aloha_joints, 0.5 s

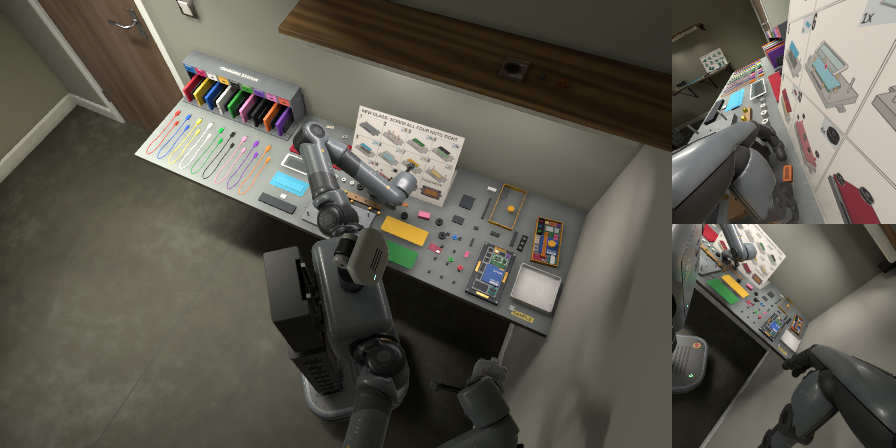R joints 96 141 -62 125 -44 92 144, 276 -317 1179, -4 -24 -97, 65 73 -21, 96, tips 17 -13 122, 29 106 123, 6 107 125, -18 107 121. L joints -58 95 21 140 65 -97 -166, 252 481 802, 14 16 -98, 84 -55 3, 16, tips 17 -24 107, 26 -68 109, 6 -44 75, -13 -40 66. Torso joints 578. Base. Camera 14 -427 2304, 2 48 -88, 98 -20 -8
[-1.011, 1.660, 0.369, 2.438, 1.133, -1.690, -2.905, 0.17, 0.017, -0.024, 0.107, 0.026, -0.068, 0.109, 0.006, -0.044, 0.075, -0.013, -0.040, 0.066, 1.669, 2.466, -1.078, 2.174, -0.775, 1.597, 2.512, 1.00, 0.017, -0.013, 0.122, 0.029, 0.106, 0.123, 0.006, 0.107, 0.125, -0.018, 0.107, 0.121, 0.578, 0.000, 0.000, 0.000]

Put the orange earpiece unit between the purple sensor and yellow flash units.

[-1.011, 1.659, 0.370, 2.438, 1.133, -1.690, -2.905, 0.07, 0.017, -0.029, 0.107, 0.025, -0.059, 0.109, 0.006, -0.044, 0.075, -0.013, -0.040, 0.066, 1.668, 2.466, -1.078, 2.174, -0.775, 1.597, 2.512, 1.00, 0.017, -0.013, 0.122, 0.029, 0.106, 0.124, 0.006, 0.107, 0.125, -0.018, 0.107, 0.121, 0.578, 0.000, 0.000, 0.000]
